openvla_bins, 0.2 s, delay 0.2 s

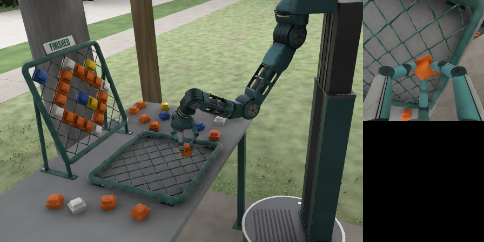R 13 105 1413, 7 89 44, 74 25 -62, 37, tips 0 -27 152, 22 13 152, -24 14 152. Base. Camera 803, -7 -90 -43

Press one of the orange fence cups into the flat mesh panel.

128 129 128 128 128 128 37 128 128 128 128 128 128 128 128 128 128 128 128
